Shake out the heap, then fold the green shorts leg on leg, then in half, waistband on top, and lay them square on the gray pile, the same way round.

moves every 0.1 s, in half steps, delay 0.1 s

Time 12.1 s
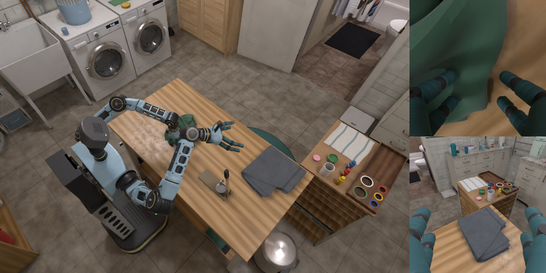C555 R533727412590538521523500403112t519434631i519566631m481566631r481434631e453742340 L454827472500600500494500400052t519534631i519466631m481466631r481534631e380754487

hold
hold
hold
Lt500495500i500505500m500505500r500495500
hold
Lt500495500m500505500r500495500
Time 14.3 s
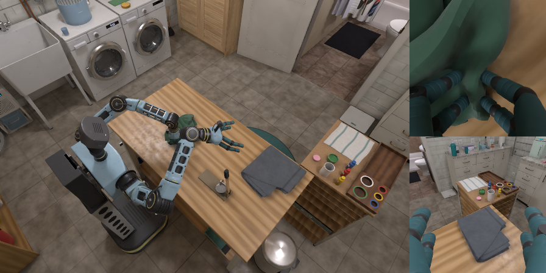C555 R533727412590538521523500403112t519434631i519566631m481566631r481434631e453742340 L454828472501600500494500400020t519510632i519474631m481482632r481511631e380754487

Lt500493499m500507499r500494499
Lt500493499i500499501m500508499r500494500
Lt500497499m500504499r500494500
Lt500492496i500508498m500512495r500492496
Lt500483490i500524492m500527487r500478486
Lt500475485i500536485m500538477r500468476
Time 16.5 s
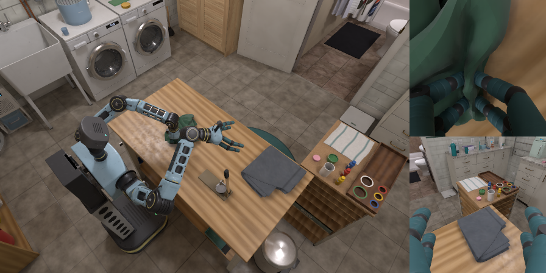C555 R533727412590538521523500403112t519434631i519566631m481566631r481434631e453742340 L454828472501600500493500400001t519499629i519482629m481486632r481503631e380754487

L493424508499498487500e469462505
L492400512497498484500e459454507
L491386513498500481500e451450509
L490378516498500472500e437448516
L490380516499498463500e424448521
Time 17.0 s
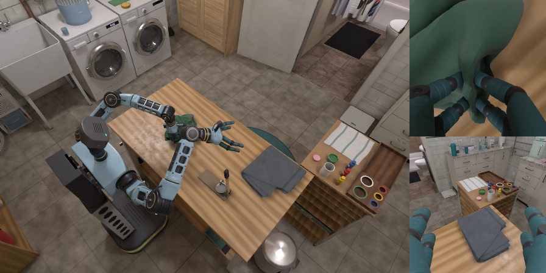C555 R533727412590538521523500403112t519434631i519566631m481566631r481434631e453742340 L453812473510600499494500400001t519498629i519482629m481486632r481503631e373746489

L488384517499496454500e412450524
L487386515498496452500e408456524
L485390516499498450500e408464524
L487392515499498450500e411472521
L488396517499498450500e414478519
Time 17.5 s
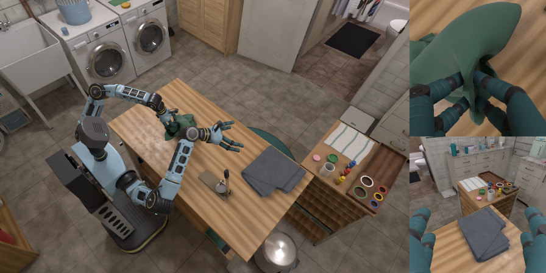C555 R533727412590538521523500403112t519434631i519566631m481566631r481434631e453742340 L452789477539592499496501400001t519498629i519481629m481486632r481503631e356736493

L488398517498496448500
L488402517498496448500
L488404517498496448500
L488410517498498448500
L488416517499498450500
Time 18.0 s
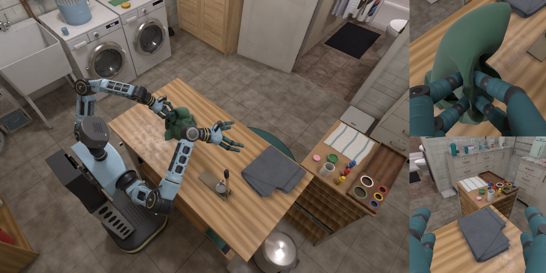C555 R534727412590538521523500403112t519434631i519566631m481566631r481434631e453742340 L451768480569572500499501400001t519498629i519481629m481486632r481503631e338733497

L489426514499498454500e447510518
L491438513500498461500e456512515
L492452510499498468500e469512514
L493466508500498476500e478510510
L494478505m500538475e487506506
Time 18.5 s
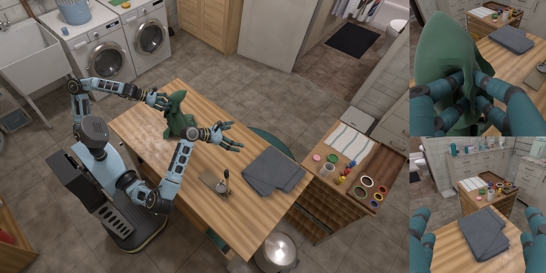C555 R534727412590538521523500403112t519434631i519566631m481566631r481434631e453742340 L450753483588548500500500400000t519498629i519481629m481486632r481503631e327734500

hold
hold
L497498499499500498500
hold
hold
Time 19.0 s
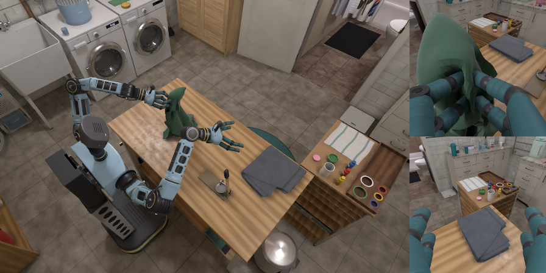C555 R534727412590538521523500403112t519434631i519566631m481566631r481434631e453742340 L450750484590543501501500400000t519498629i519481629m481486632r481503631e326735500

hold
hold
R497494499 L496494500
R497486499e503490501 L496486500e501490502
R496476500e503480501 L496476500e501478502
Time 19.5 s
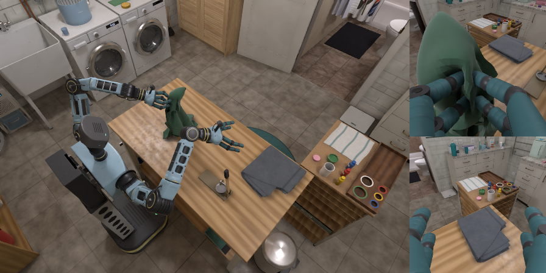C555 R534727412590538521523500403112t519434631i519566631m481566631r481434631e453742340 L450750484590543501501500400000t519498629i519481629m481486632r481503631e326735500

R496466500e502468499 L497466499e503466501
R496458500e500458500 L497458499e503458501
R497448499e501450502 L497448499e503452501
R497440499e499444503 L496440500e503448501
R496432500e498438505 L496432500e503446501
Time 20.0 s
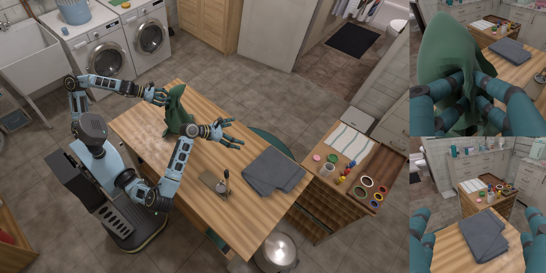C555 R534719412590538521523500403112t519434631i519566631m481566631r481434631e453734340 L450742484590543501501500400000t519498629i519481629m481486632r481503631e326726501

R496432500e498438505 L496432500e503444501
R496436500e499440503 L496436500e502444499
R496442500e501444502 L497442499e502444499
R497444499e500446500 L497444499e500446500
R497442497e500446500 L497444499e503446501
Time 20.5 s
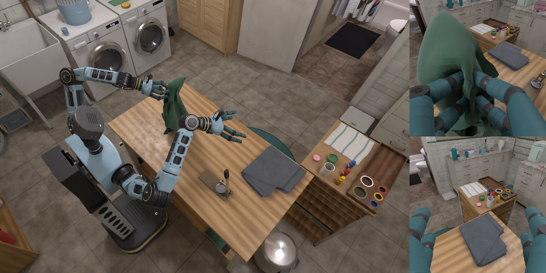C555 R534708412590538521523500403112t519434631i519566631m481566631r481434631e453724341 L450731484590543501501500400000t519498629i519481629m481486632r481503631e326717501

R497444497e500446500 L496444500e501446502
R496442500e500444500 L496442500e501446502
R496442500e501444502 L496440500e500444500
R496442500e501444502 L496442500e500444500
R496444500e500446500 L496444500e500444500
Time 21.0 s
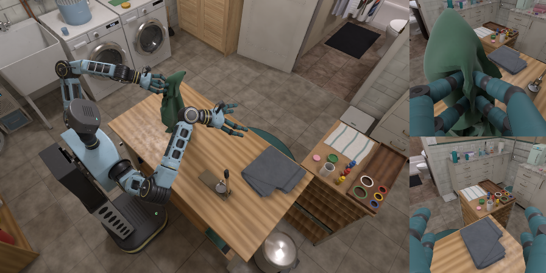C555 R534696412590538521523500403112t519434631i519566631m481566631r481434631e453713341 L450719484590543501501500400000t519498629i519481629m481486632r481503631e326706501

R496442500e501444502 L496442500e501446502
R496444500e501444502 L497442497e501446502
R496444500e500444500 L497444499e503446501
R496442500e501444502 L496442500e502444499
R497444497e500444500 L496444500e500444500
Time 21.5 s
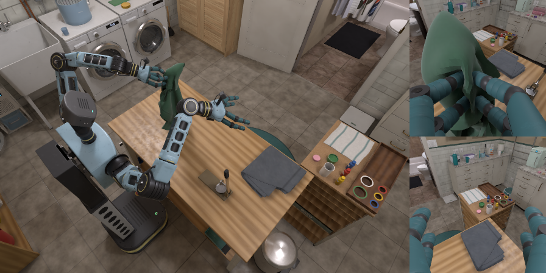C555 R534685412590538521523500403112t519434631i519566631m481566631r481434631e453701341 L450708484590543501501500400000t519498629i519481629m481486632r481503631e326694501

R497442499e501444502 L495440498e500444500
R495444498e500444500 L495444498e501446502
R496442500e501444502 L496442500e501446502
R496442500e501444502 L496442500e503446501
R496444500e501446502 L496444500e502444499
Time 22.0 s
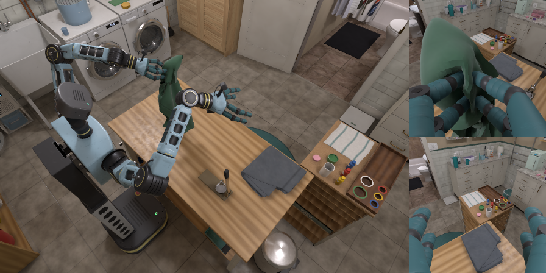C555 R534674412590538521523500403112t519434631i519566631m481566631r481434631e453690341 L450697484590543501501500400000t519498629i519481629m481486632r481503631e326683501

R496444500e501446502 L496446500e502446499
R495446498e500446500 L496446500e502446499
R495444498e501446502 L496444500e503446501
R496442500e501444502 L496442500e503446501
R496444500e501444502 L495444498e503446501
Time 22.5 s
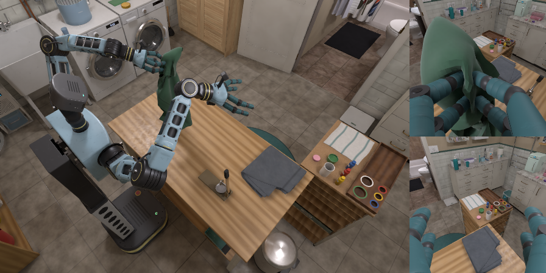C555 R534663412590538521523500403112t519434631i519566631m481566631r481434631e453679340 L450686484590543501501500400000t519498629i519481629m481486632r481503631e326672500

R496444500e501444502 L496444500e503446501
R496444500e500446500 L496444500e503446501
R496444500e501446502 L496444500e503446501
R497448499e502448499 L495448498e500446500
R495456498e503450497 L495456498e500446500
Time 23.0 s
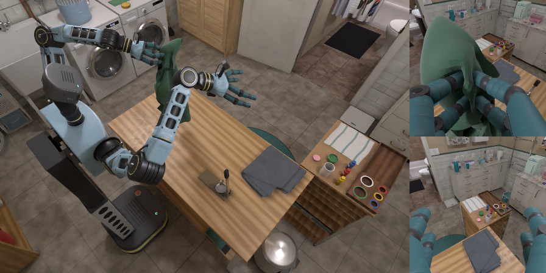C555 R534652412590538521523500403112t519434631i519566631m481566631r481434631e453668341 L450675484590543501501500400000t519498629i519481629m481486632r481503631e326661501

R495466498e503460497 L495464498e500456500
R495474498e502472499 L496474500e503470501
Le503486501
hold
hold
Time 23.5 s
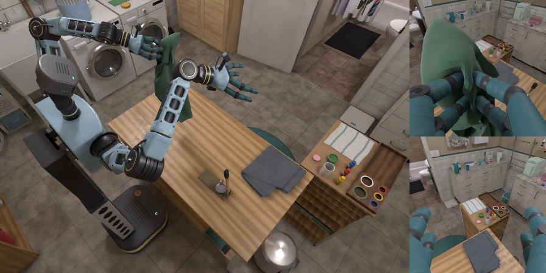C555 R534645412590538521523500403112t519434631i519566631m481566631r481434631e454660340 L450668484590543501501500400000t519498629i519481629m481486632r481503631e326652501

hold
hold
hold
hold
hold
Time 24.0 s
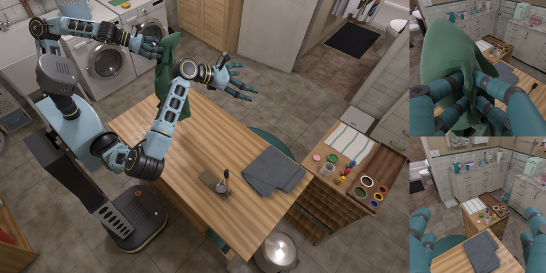C555 R534645412590538521523500403112t519434631i519566631m481566631r481434631e453660340 L450668484590543501501500400000t519498629i519481629m481486632r481503631e326652501

hold
hold
hold
hold
hold
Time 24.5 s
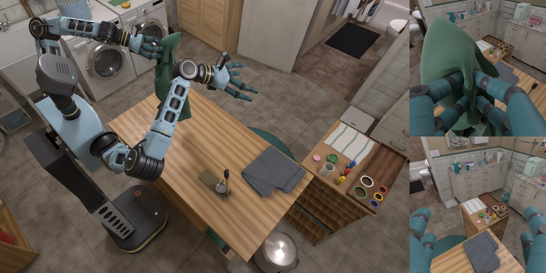C555 R534645412590538521523500403112t519434631i519566631m481566631r481434631e453660340 L450668484590543501501500400000t519498629i519481629m481486632r481503631e326652501

hold
hold
R496498500
hold
hold
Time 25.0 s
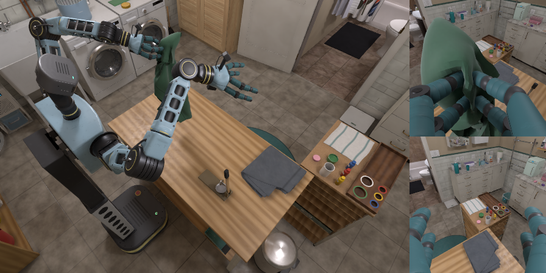C555 R534645412590538521523500403112t519434631i519566631m481566631r481434631e453660340 L450668484590543501501500400000t519498629i519481629m481486632r481503631e326652501

hold
hold
hold
hold
hold
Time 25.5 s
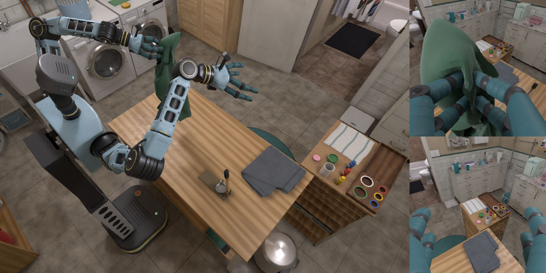C555 R534645412590538521523500403112t519434631i519566631m481566631r481434631e453660340 L450668484590543501501500400000t519498629i519481629m481486632r481503631e326652501

hold
hold
hold
hold
hold
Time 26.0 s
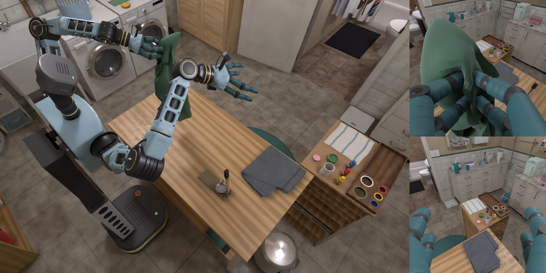C555 R534645412590538521523500403112t519434631i519566631m481566631r481434631e453660340 L450668484590543501501500400000t519498629i519481629m481486632r481503631e326652501

hold
hold
hold
hold
hold
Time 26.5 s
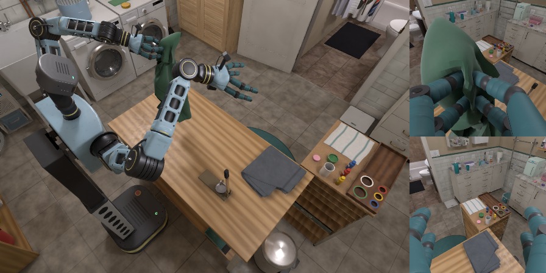C555 R534645412590538521523500403112t519434631i519566631m481566631r481434631e453660340 L450668484590543501501500400000t519498629i519481629m481486632r481503631e326652501

hold
hold
hold
hold
hold
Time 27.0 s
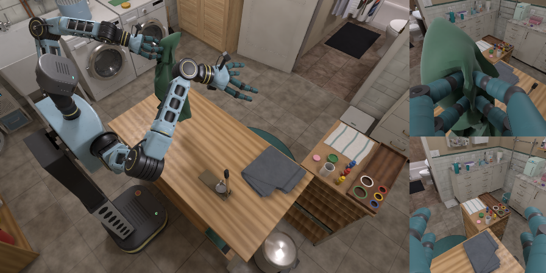C555 R534645412590538521523500403112t519434631i519566631m481566631r481434631e453660340 L450668484590543501501500400000t519498629i519481629m481486632r481503631e326652501

hold
hold
hold
hold
hold
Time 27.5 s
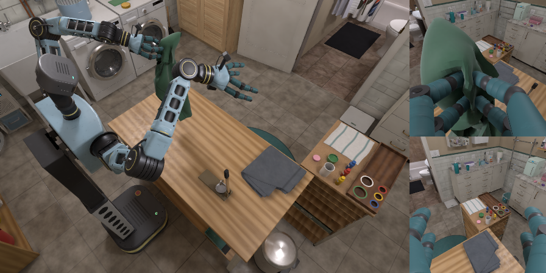C555 R534645412590538521523500403112t519434631i519566631m481566631r481434631e453660340 L450668484590543501501500400000t519498629i519481629m481486632r481503631e326652501

hold
hold
hold
hold
hold
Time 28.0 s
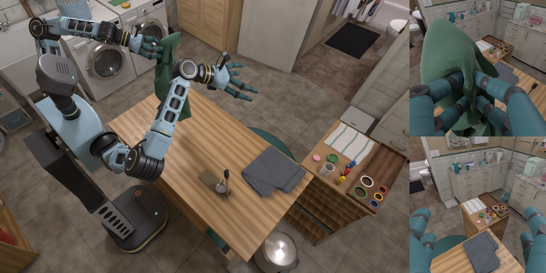C555 R534645412590538521523500403112t519434631i519566631m481566631r481434631e453660340 L450668484590543501501500400000t519498629i519481629m481486632r481503631e326652501

hold
hold
hold
hold
hold
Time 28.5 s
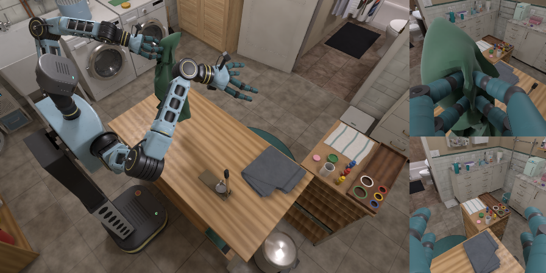C555 R534645412590538521523500403112t519434631i519566631m481566631r481434631e453660340 L450668484590543501501500400000t519498629i519481629m481486632r481503631e326652501

hold
hold
hold
hold
hold
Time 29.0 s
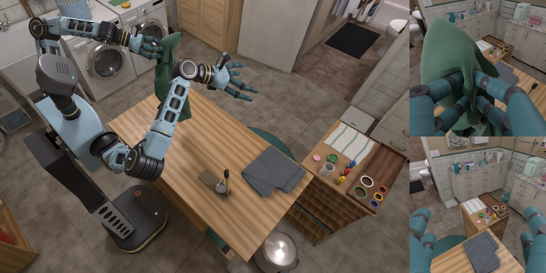C555 R534645412590538521523500403112t519434631i519566631m481566631r481434631e453660340 L450668484590543501501500400000t519498629i519481629m481486632r481503631e326652501

hold
hold
hold
hold
hold
